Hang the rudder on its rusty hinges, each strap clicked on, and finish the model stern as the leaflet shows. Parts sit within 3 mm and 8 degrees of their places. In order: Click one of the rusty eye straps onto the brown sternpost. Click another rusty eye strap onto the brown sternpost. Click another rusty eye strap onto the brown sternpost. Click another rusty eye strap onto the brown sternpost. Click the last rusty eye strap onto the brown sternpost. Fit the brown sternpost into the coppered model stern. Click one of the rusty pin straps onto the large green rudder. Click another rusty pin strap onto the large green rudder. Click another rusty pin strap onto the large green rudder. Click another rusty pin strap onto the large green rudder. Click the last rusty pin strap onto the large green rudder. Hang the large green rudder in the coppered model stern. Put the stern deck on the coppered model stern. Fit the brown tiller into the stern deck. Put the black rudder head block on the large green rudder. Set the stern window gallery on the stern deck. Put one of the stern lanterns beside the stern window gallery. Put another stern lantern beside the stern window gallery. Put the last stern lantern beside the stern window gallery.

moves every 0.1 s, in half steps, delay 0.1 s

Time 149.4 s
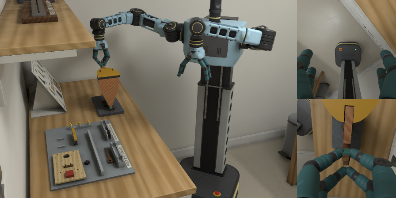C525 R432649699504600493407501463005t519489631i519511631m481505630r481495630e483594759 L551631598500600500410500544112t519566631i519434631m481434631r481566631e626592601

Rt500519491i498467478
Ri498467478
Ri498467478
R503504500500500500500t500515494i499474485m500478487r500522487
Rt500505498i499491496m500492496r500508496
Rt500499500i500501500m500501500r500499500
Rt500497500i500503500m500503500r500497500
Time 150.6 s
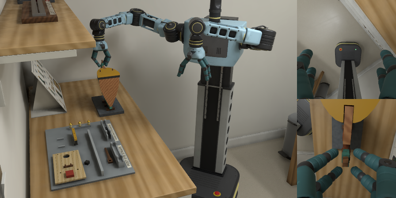C525 R432650699504600493407501463026t519478631i519520631m481517631r481483631e483595759 L551631598500600500410500544112t519566631i519434631m481434631r481566631e626592601

Rr500497500
R502496501
R503484500m500501500
R503472500
R501462498500506500500
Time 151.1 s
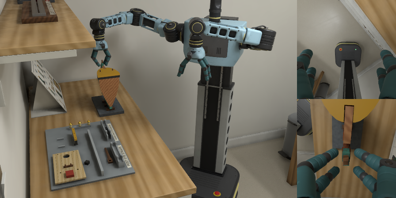C525 R432649699504600493407501463026t519479631i519521631m481520631r481479631e483594760 L551631598500600500410500544112t519566631i519434631m481434631r481566631e626592601

R499458494500514500500
R496462489500526500500
R492470484500536500500
R488476480502542501500
R484480478502544501500
